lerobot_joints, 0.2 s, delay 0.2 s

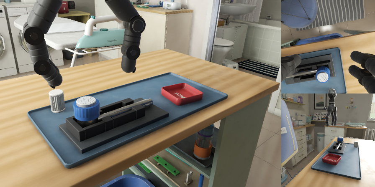R joints 135 0 -95 109 -68 40 144, 479 242 204, 0 0 -100, 48 88 0, 94, tips 0 -64 177, 15 53 178, -15 53 178. Torso joints 464. Camera 208 477 321, 54 -73 -42, -80 -60 2
{"j1.pos": 134.6, "j2.pos": -0.3, "j3.pos": -94.9, "j4.pos": 109.3, "j5.pos": -67.9, "j6.pos": 40.0, "j7.pos": 144.2, "grip.pos": 62, "thumb_x.pos": 0.0, "thumb_y.pos": -64.2, "thumb_z.pos": 176.7, "index_x.pos": 15.2, "index_y.pos": 52.7, "index_z.pos": 178.0, "middle_x.pos": -15.2, "middle_y.pos": 52.7, "middle_z.pos": 178.0, "t1.pos": 464.4}

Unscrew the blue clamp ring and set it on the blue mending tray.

{"j1.pos": 130.9, "j2.pos": 3.9, "j3.pos": -100.0, "j4.pos": 108.8, "j5.pos": -69.2, "j6.pos": 36.0, "j7.pos": 150.8, "grip.pos": 46, "thumb_x.pos": 0.0, "thumb_y.pos": -48.7, "thumb_z.pos": 176.8, "index_x.pos": 15.2, "index_y.pos": 43.0, "index_z.pos": 178.0, "middle_x.pos": -15.2, "middle_y.pos": 43.0, "middle_z.pos": 178.0, "t1.pos": 464.1}
